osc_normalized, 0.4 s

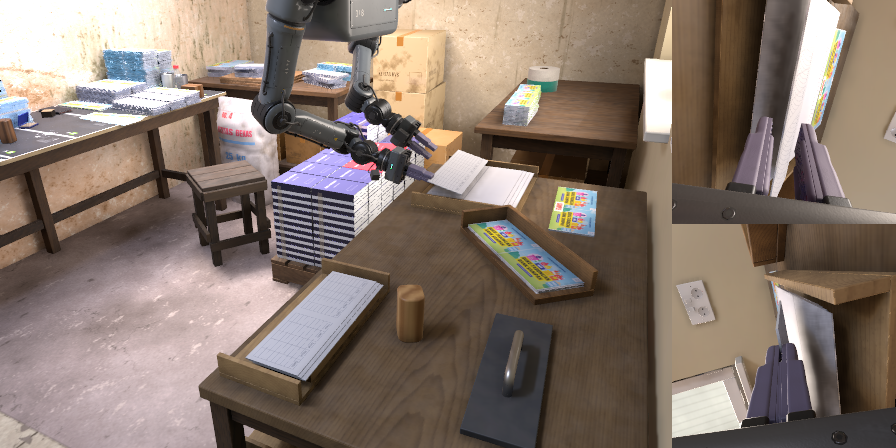R 246 45 76, 96 15 -24, -23 -4 -97, 1. L 175 186 103, 84 13 -52, 51 7 86, 22. Base. Camera 906 -1266 619, -55 72 -43, 80 60 -3

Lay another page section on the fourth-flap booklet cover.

[0.001, 0.000, -0.071, -0.007, 0.030, 0.001, 0.73, 0.000, 0.000, 0.000, 0.000, 0.000, 0.000, 0.52, 0.000, 0.000, 0.000]
